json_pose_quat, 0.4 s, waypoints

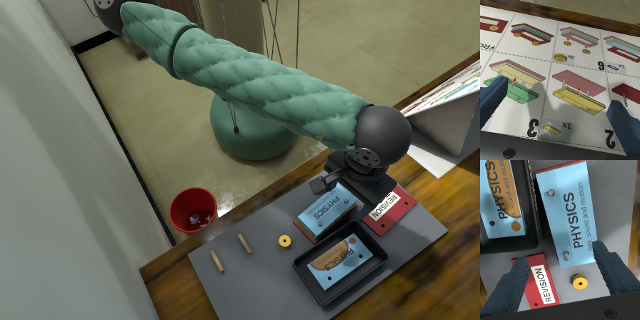R 881 -279 94, 0 0 -100, -99 -14 0, 70. L 806 193 246, 0 0 -100, 0 100 0, 110. Base. Camera 1019 -543 654, -51 20 -84, 50 86 -10
{"right": {"position": [0.881, -0.279, 0.094], "rotation": [0.001, -0.755, 0.656, 0.000], "gripper": 0.070}, "left": {"position": [0.806, 0.193, 0.246], "rotation": [0.001, 0.000, -1.000, -0.001], "gripper": 0.110}, "base": [0.000, 0.000, 0.000]}

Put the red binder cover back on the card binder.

{"right": {"position": [0.925, -0.206, 0.081], "rotation": [-0.001, -0.755, 0.656, -0.001], "gripper": 0.075}, "left": {"position": [0.807, 0.195, 0.245], "rotation": [0.001, 0.000, -1.000, 0.000]}, "base": [0.000, 0.000, -0.001]}
